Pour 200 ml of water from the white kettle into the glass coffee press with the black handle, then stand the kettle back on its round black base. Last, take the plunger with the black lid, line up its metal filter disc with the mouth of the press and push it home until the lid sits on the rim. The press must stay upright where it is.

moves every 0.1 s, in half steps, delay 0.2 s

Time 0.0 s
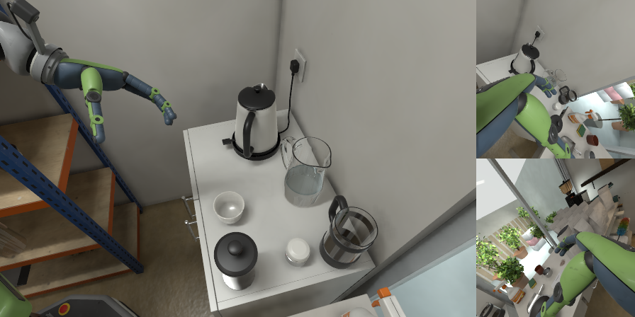C552 R413586170572545553560497420118t515472641i523610644m506610644e277514148 L455579329560543433447459426118t515527641i523390644m506390644e330514300

hold
Lt508495502i500496499m500499500
Lt539471504i501482494m500490500
Lt568432490i502470487m499465495
R500500500 Lt562399464i503457473m499457490
Lt515389445m498458481
L499498499t478419455m499474483
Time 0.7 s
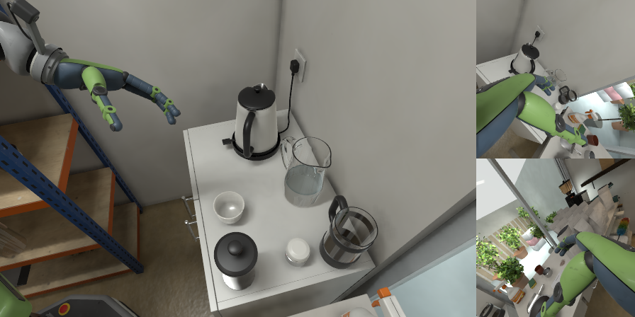C552 R413586169572545553560497420118t515472641i523610644m506610644e277514148 L455579329560543433447459426101t575480639i525364634m506364642e330514300

L499498499t477463480i501495494m499488489
Lt492492496i500502501m500498497
Lt498499501i498525515m500515510
Lt500502502i496556517m500547519
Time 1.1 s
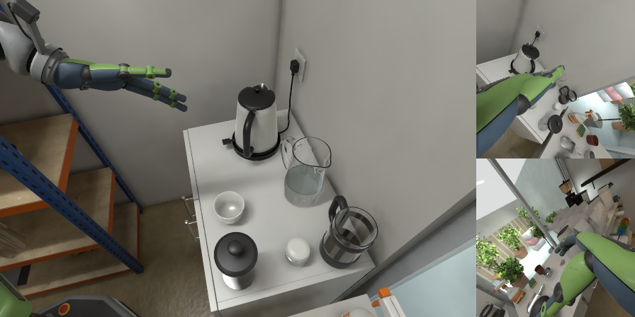C552 R413586170572545553560497420118t515472641i523610644m506610644e277514148 L455579329560543433447459426033t571383587i527339614m504330623e330514300

Lt501503503i497564503m500569510
Lt502504503i498549491m500558497
Li499524491m500536488
hold
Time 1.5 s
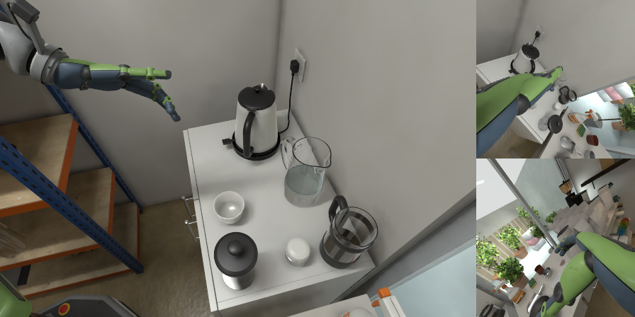C552 R413586170572545553560497420118t515472641i523610644m506610644e277514148 L455579329560543433447459426000t572386590i523405628m504393639e330514300

hold
hold
L500500500
L506500503500498500500
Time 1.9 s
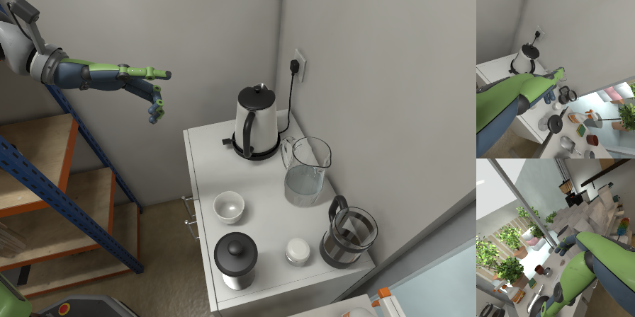C552 R413586170572545553560497420118t515472641i523610644m506610644e277514148 L455579329560543433447459426000t573388591i522420622m504416629e330514300

L514502511500494500500
L526504516499490499500
L536508526499484499500
L547510534497478500500
L557514544497474500500
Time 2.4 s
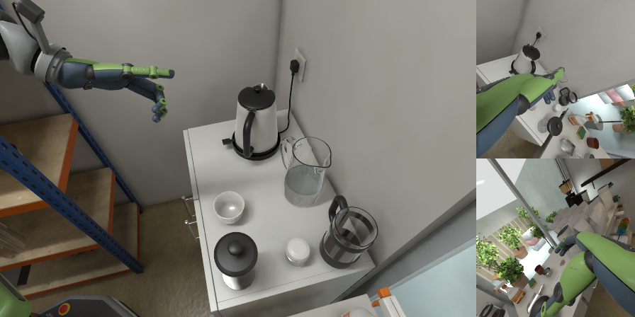C552 R413586170572545553560497420118t515472641i523610644m506610644e277514148 L458580331563543435449459424000t573388591i522420622m504416629e333514302

L566518550496470499500
L573524557497466497500
L576530562499460499500
L579536568499456499500
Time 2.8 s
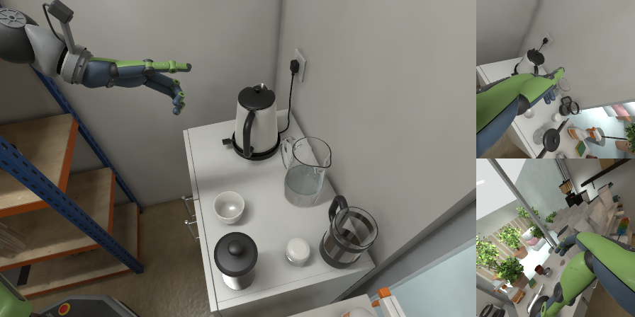C552 R413586170572545553560497420118t515472641i523610644m506610644e277514148 L469582339572541444461457418000t573388591i522420622m504416629e344513305

L579542568500454500500
L578548569500450500500
L573552571501448501500
L569558569503444500500
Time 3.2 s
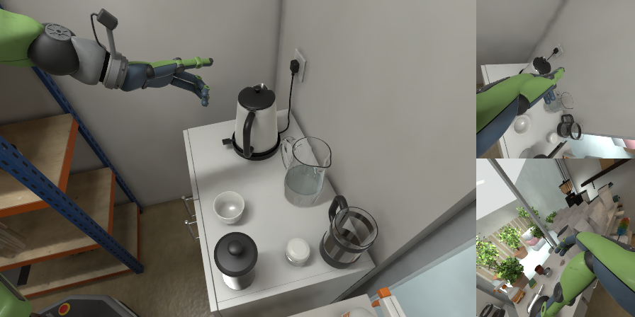C552 R413586170572545553560497420118t515472641i523610644m506610644e277514148 L483589352584541464483456412000t573388591i522420622m504417629e359513309

L562562568504444501500
L555564561507442501500
L543566556510444501500
L535568545513444501500
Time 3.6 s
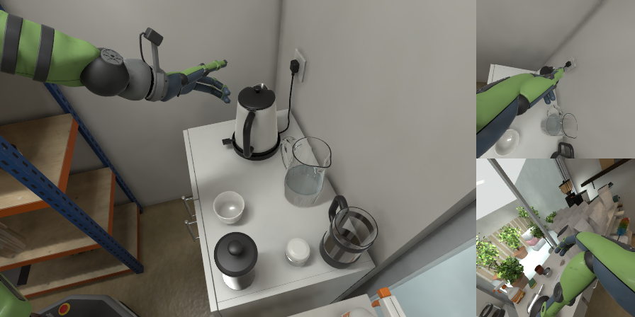C552 R413586170572545553560497420118t515472641i523610644m506610644e277514148 L496599366591542492512457410000t573388591i522420622m504417629e378516311

L523568536514444503500e614540491
L516564527516446504500e614542482
L507560518518448504500e608546477
L500556508521452504500
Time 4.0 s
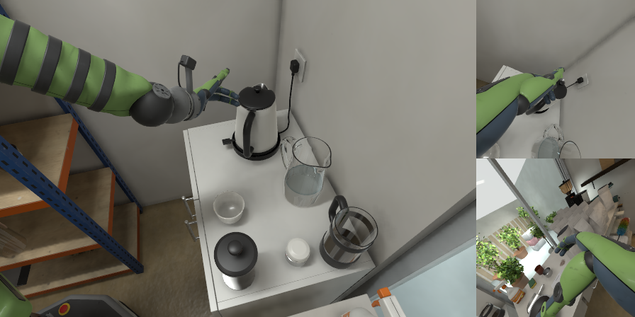C552 R413586170572545553560497420118t515472641i523610644m506610644e277514148 L502612376587542525542464417000t573388591i522420622m504417629e398522311

L492552500521454504500
L489544492523458505500
R496498499 L484540485523460505500
L483534481524466504500
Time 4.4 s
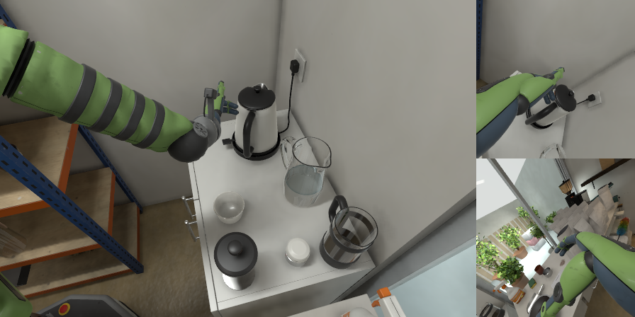C552 R413586170572545553560497420118t515472641i523610644m506610644e277514148 L501621379575540553565475428000t573388591i522420622m504417629e414531306

L481530476521470504500
L481522476520474502500
L483518475517476503500
L483514478517480503500
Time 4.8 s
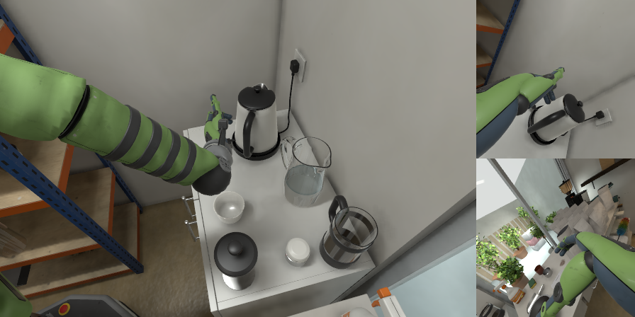C552 R413586169572545553560497420118t515472641i523610644m506610644e277515148 L498627377561533572579486440000t573388591i522420622m504417629e426539301

L485510480514484503500
L487508485511488503500
L491504489
hold
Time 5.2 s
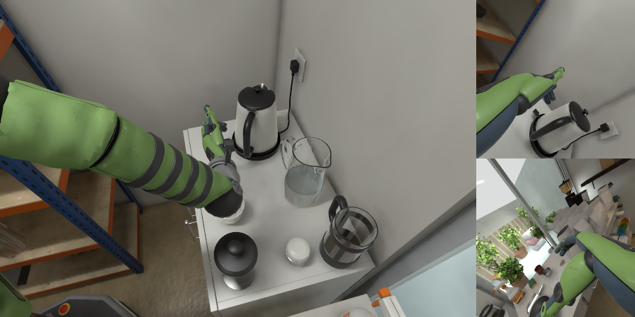C552 R413586169572545553560497420118t515472641i523610644m506610644e277515148 L495630373551527582586492449000t573388591i522420622m504417629e432544298

hold
hold
L499498499
hold
L497496497
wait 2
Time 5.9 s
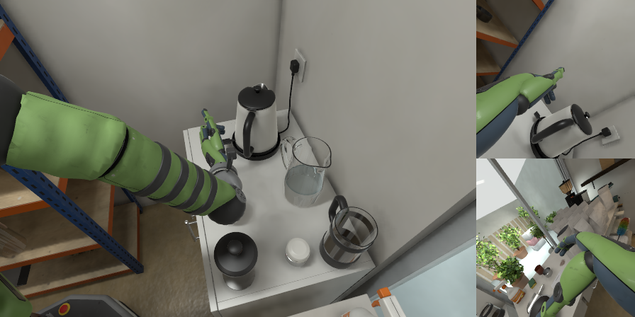C552 R413586169572545553560497420118t515472641i523610644m506610644e277515148 L494630372549526583587494451000t573388591i522420622m504417629e432545297

hold
L497510514503500500500
L498526528
L500548550504500501500
L504562559506500503500
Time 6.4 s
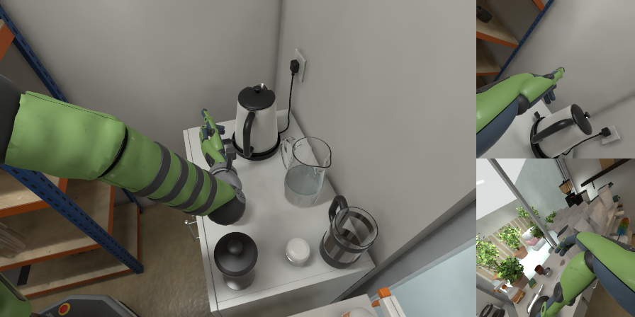C552 R413586169572545553560497420118t515472641i523610644m506610644e277515148 L494631373549525583587494451000t573388591i522420622m504417629e434546298

L511574566506500503500
L518578562506500503500
L529578550506502503500
L537572536506502503500
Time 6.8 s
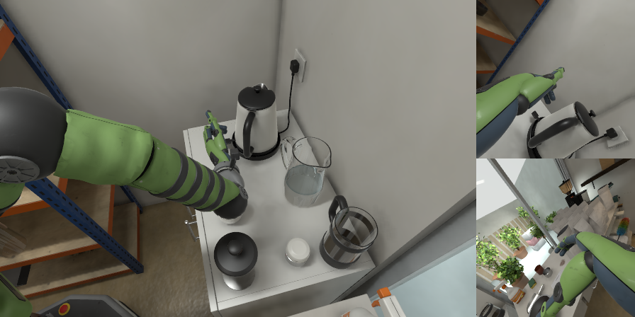C552 R413586169572545553560497420118t515472641i523610644m506610644e277515148 L495640382549523584587497451000t573388591i522420622m504417629e439555299

L541558523504502501500
L539540518
L530522518
L527510518i500509495m500510496
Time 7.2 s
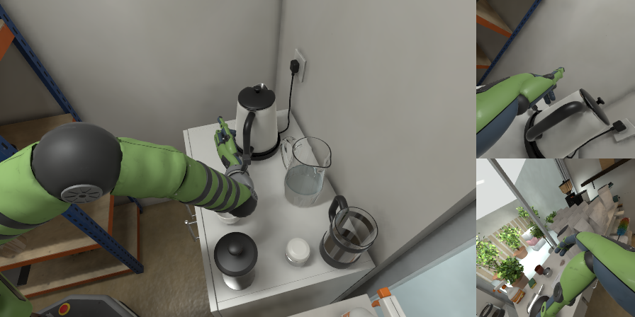C552 R413586170572545553560497420118t515472641i523610644m506610644e277515148 L503654390549521585587500450000t573388591i522420622m504417629e448573302

L524504515i500508494m500509494
L523502511t498499500i500508495m501508494
L520502505t496498500i500506496m501507496
L516502504t495498499i500507496m500508495
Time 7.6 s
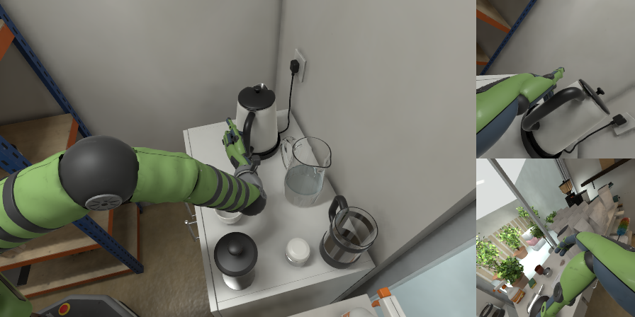C552 R413586170572545553560497420118t515472641i523610644m506610644e277515148 L508657393549521585587500450000t573388591i522428617m504425624e449578303

L511498505t496498499i500507495m500508495
L507498507t495498499i499507495m500508494
L504498507t495498499i499507494m500508494
L503500506t495498499i500506494m500507494
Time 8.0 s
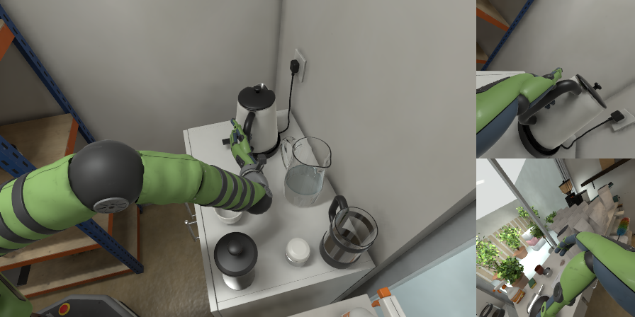C552 R413586169572545553560497420118t515472641i523610644m506610644e277515148 L511658394549521585587500450000t568385590i522436612m505434619e450580304

L503500506t498499500i500506494m500506494
L500500506t503501501i500505494m500506494
L499500507t507503502i500505494m500505494
L497500506t509504502i500504494m500505493
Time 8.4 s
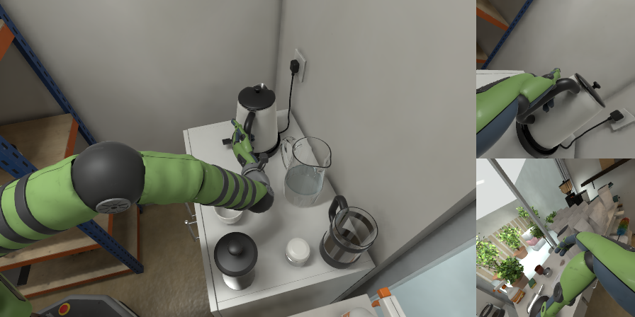C552 R413586169572545553560497420118t515472641i523610644m506610644e277515148 L512658395549521585587500450000t564383589i521445603m505444610e450581304

L497498506i500504494m500505493
L496498504i500503494m500504494
L494498506i500503495m500503494
Li500503495m500503494
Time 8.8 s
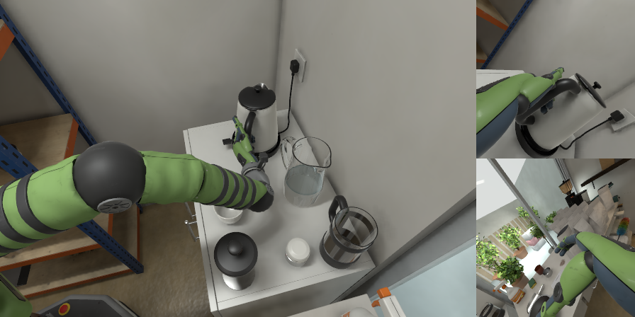C552 R413586169572545553560497420118t515472641i523610644m506610644e277515148 L511658396549521585587500450000t573387591i521451596m505451601e450581304

Li500503495m500503494
Li500503495m500503494
Li500502495m500502494
Li500502495m500502494
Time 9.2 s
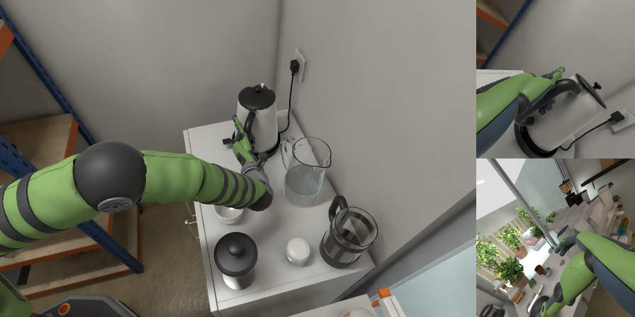C552 R413586169572545553560497420118t515472641i523610644m506610644e277515148 L511658396549520585587500450000t573387591i521455592m505455594e450581305

Li500502495m500502494
Li500502495m500502494
Li500502495m500501494
Li500501495m500501494
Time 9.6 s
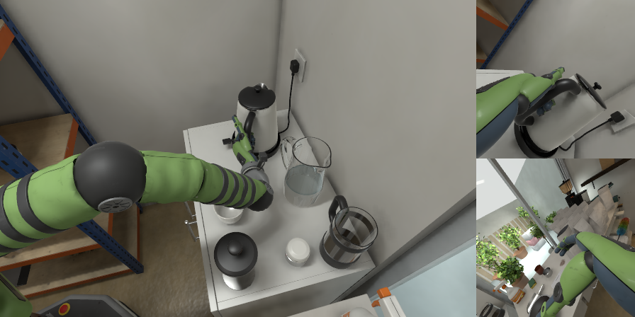C552 R413586169572545553560497420118t515472641i523610644m506610644e277515148 L511658396549520585587500450000t573387591i521458587m505459588e450581305

Li500501495m500501494
Li500501495m500501495
Li500501495m500501495
L497498503i500501495m500500495
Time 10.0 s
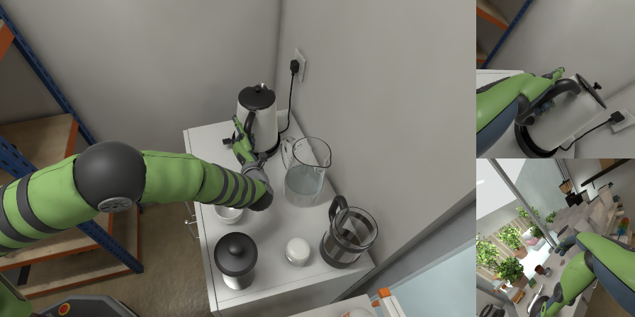C552 R413586169572545553560497420118t515472641i523610644m506610644e277515148 L511658396549520585587500450000t573387591i521460582m505461581e450581305

L499492507504502499500i501501495m500500495
L502484513510502496500i501501495m500500495
L506476520514502494500i500500495m500500495
L508470524515500495500i500500495m500500495
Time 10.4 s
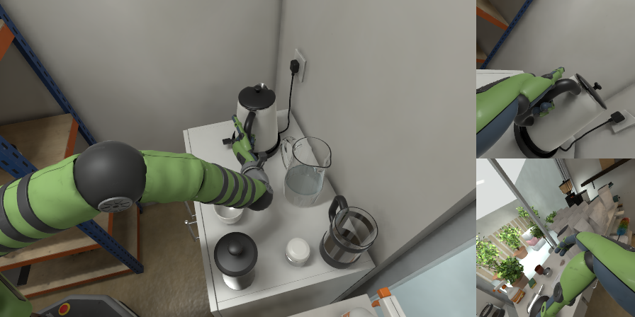C552 R413586169572545553560497420118t515472641i523610644m506610644e277515148 L511657397549519585587500450000t573387591i522462577m505462576e450582305

L506468525515500495500i500500495m500499495
L506470525515500495500i500500495m500499495
L506470525514502494500i500499496m500499495
L506468525515502493500i500499496m500499496
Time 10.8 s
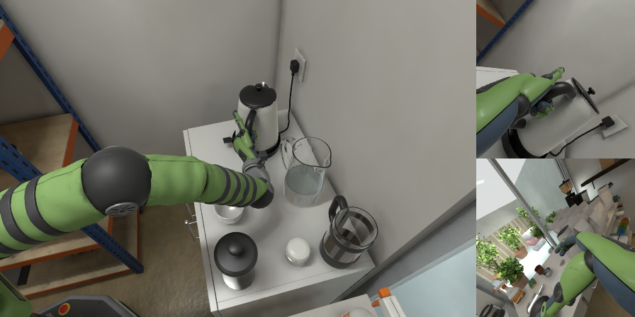C552 R413586169572545553560497420118t515472641i523610644m506610644e277515148 L512653401549509587587502450000t573387591i522462571m505462570e451586305

L506468525515502493500i500499496m500499496
L508468524517500494500i500499496m500498496
L508468524517500494500i500499496m500498496
L508466524517500494500i501499496m500498496
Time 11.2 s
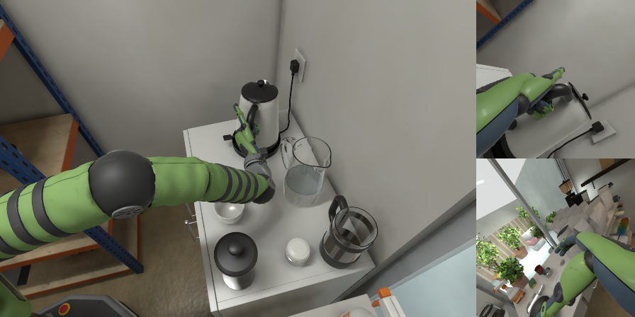C552 R413586169572545553560497420118t515472641i523610644m506610644e277515148 L514648404550498587587503450000t574388592i522462567m505462563e451589306

L506466523518502493500t499500500i501499496m500498496
L506466520518502493500t498499500i500499496m500498496
L506464517520502494500m500498496
L505462515517500494500t497499499i500499496m500498496
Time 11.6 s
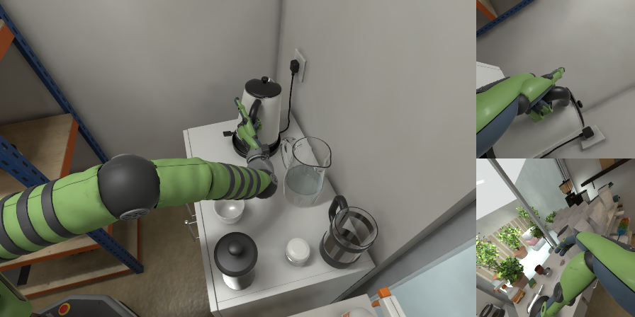C552 R413586170572545553560497420118t515472641i523610644m506610644e277515148 L515643408549488586587504451000t573387592i522463564m505463559e452594307

L503456511515500495500t499499499m500498496
L502450507511502497500t498499499i500498496
L500436503t495498499i500498496
L499422501503500500500t496499500
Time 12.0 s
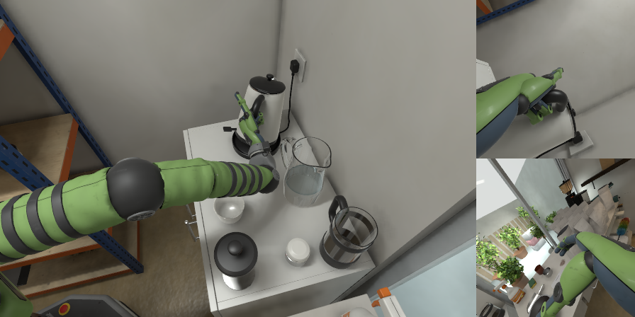C552 R413586170572545553560497420118t515472641i523610644m506610644e277515148 L516637411549477584587505451000t570386591i522464561m505465554e452597308

L499414501503500500500t496498499
L497422500t495498499
L496450501
L497470500
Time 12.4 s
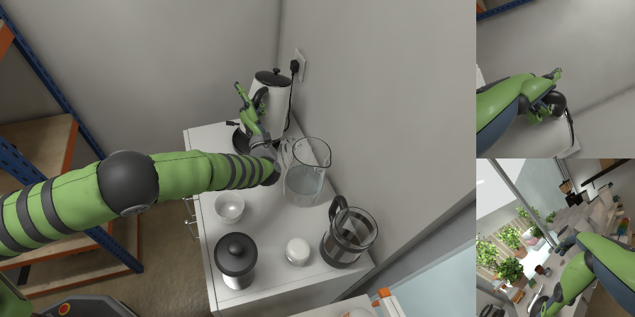C552 R413586169572545553560497420118t515472641i523610644m506610644e277515148 L517625411549475583587506450000t565384590i522465560m506466552e451588308

hold
hold
hold
hold
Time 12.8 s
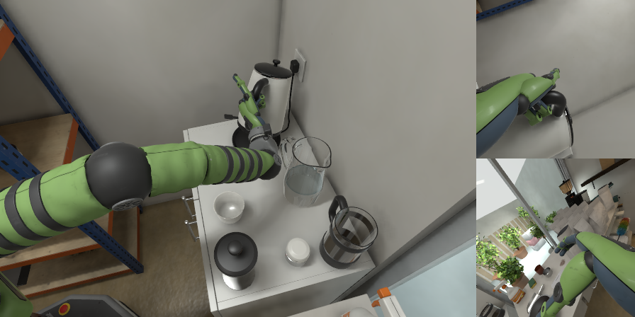C552 R413586170572545553560497420118t515472641i523610644m506610644e277515148 L517622411549476583587506450000t562383589i522465560m506466552e450586307

hold
L496490499
hold
hold
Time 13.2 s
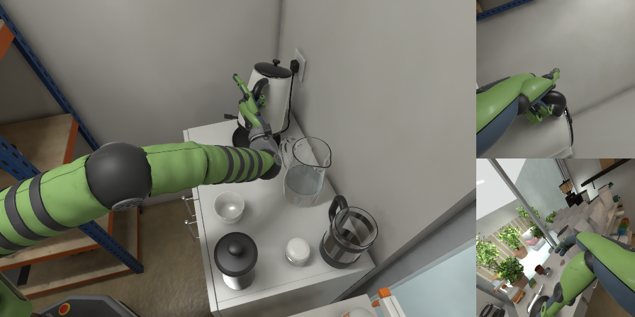C552 R413586170572545553560497420118t515472641i523610644m506610644e277515148 L517621411549475583587506450000t561383589i522465560m506466552e450585307

hold
hold
L496472496501506499500
L494450492499512499500
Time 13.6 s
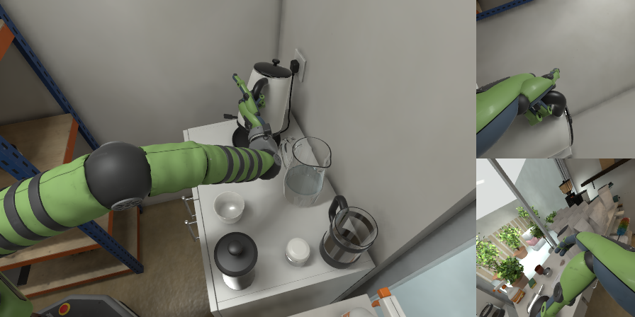C552 R413586170572545553560497420118t515472641i523610644m506610644e277515148 L517621411549475583587506450000t561383589i522465560m506466552e450585307

L491416483496522496500t499500500
L492398476494528497500
L491386466493534499500
L494384461493536504500
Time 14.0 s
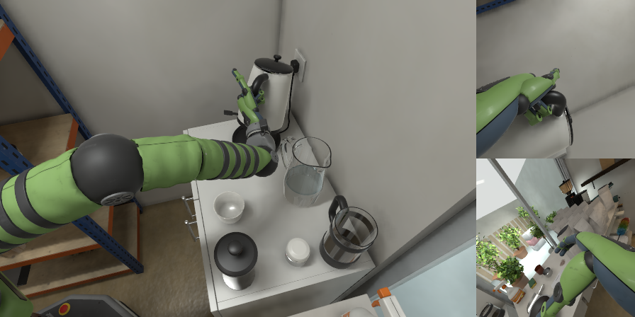C552 R413586170572545553560497420118t515472641i523610644m506610644e277515148 L517613409556476579582503443000t561383589i522465560m506466552e446571305

L495386451494536506500e430374474
L499392441496536507500
L500400428496536507500
L501408421496538507500
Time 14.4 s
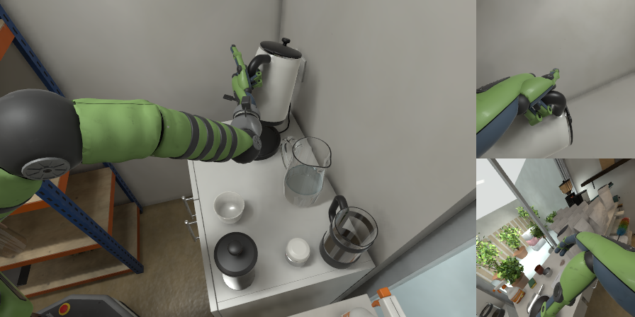C552 R413586170572545553560497420118t515472641i523610644m506610644e277515148 L517595401572481567568501427000t560383589i522465560m506465552e435549300

L503420414495538509500
L505432411495536511500
L507446409493534516500
L508458411492532520500
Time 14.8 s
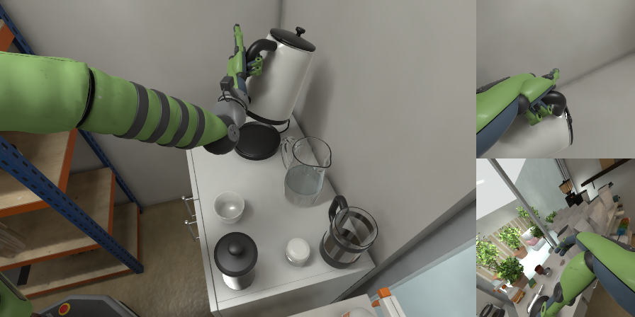C552 R413586170572545553560497420118t515472641i523610644m506610644e277515148 L519581387585486550551501414000t560383589i522465560m506465552e419532300

L508468414490532521500
L508476414492530523500
L508484416492530526500
L510490418492528528500
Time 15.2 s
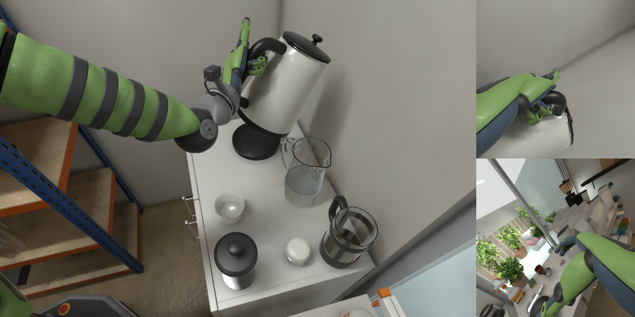C552 R413586170572545553560498420118t515472641i523610644m506610644e277515148 L521576372593497535535501406000t560383589i522465560m506465552e408525301

L507498423493526530500
L507504429494524533500
L507512435495522534500
L506514439496522535500
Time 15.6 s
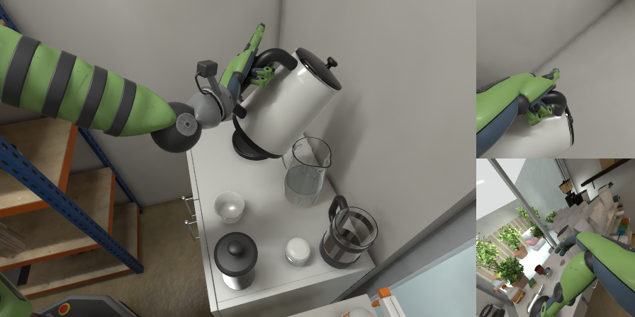C552 R413586170572545553560497420118t515472641i523610644m506610644e277515148 L523576357597513519520499402000t560383589i522465560m506465552e397520304

L506520439496520535500
L505522443498520537500
L506526445498520537500
L506526448499520538500
